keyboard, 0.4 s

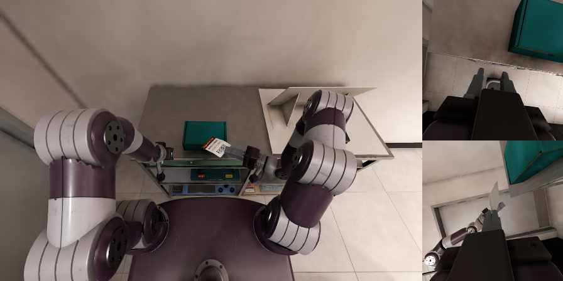R 69 599 338, -91 9 41, 8 100 -4, 0. L -201 661 353, 0 89 45, 100 0 0, 39. Base. Head 0 57. Camera 787, 0 84 54, 100 0 0

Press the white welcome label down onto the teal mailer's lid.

R> a24 f11 w44 k3 e16 l1 x1 L> d44 r13 w73 k3 e4 l10 x21
